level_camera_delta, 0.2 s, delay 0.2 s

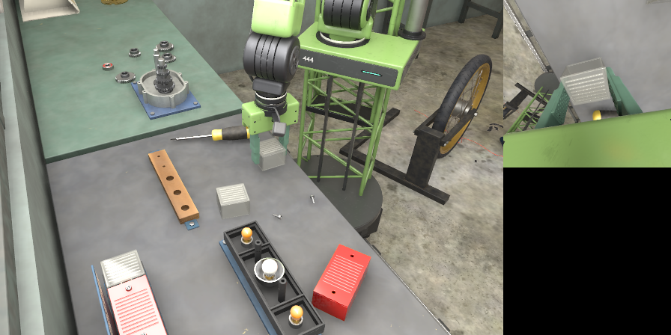R 38 611 773, 0 100 0, -91 0 -42, 57. Base. Camera 1566, 0 64 77, 100 0 0

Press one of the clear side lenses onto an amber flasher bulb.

R490470444500500500494 B500500500
